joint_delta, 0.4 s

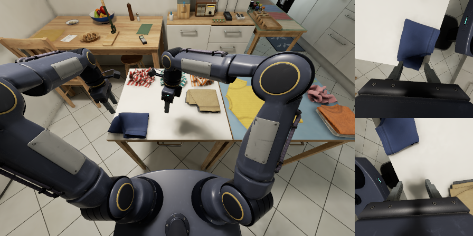R joints -22 39 18 82 -18 74 -29, 435 40 963, -12 13 -98, 96 -25 -15, 61. L joints 1 18 -9 90 -11 77 -86, 432 304 963, -12 -13 -99, -98 -16 14, 56. Torso joints 440. Base. Head 0 56. Camera 44 1 1442, 56 0 -83, 0 -100 0

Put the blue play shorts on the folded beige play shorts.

R449622517363496525474500 L521553507452514515445503 B500500500
